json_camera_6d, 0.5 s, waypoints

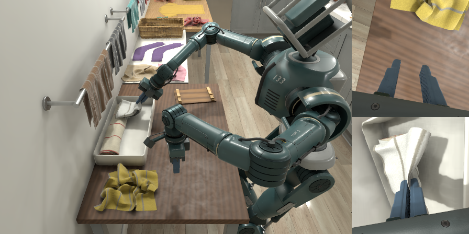R -179 -74 1295, -63 62 47, 78 50 38, 3. L -1 164 900, 1 80 60, -14 -59 79, 32. Base. Camera 819, -2 -80 -61
{"right": {"position": [-0.179, -0.074, 1.295], "rotation": [0.001, -0.607, 0.795, 0.776, 0.501, 0.382], "gripper": 0.003}, "left": {"position": [-0.001, 0.164, 0.900], "rotation": [-0.990, 0.093, -0.104, -0.139, -0.594, 0.792], "gripper": 0.032}, "base": [0.000, 0.000, 0.000]}

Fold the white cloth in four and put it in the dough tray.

{"right": {"position": [-0.161, -0.036, 1.324], "rotation": [0.001, -0.605, 0.796, 0.875, 0.386, 0.292], "gripper": 0.000}, "left": {"position": [-0.002, 0.164, 0.900], "rotation": [-0.991, 0.089, -0.097, -0.131, -0.595, 0.793], "gripper": 0.032}, "base": [0.000, 0.001, 0.000]}
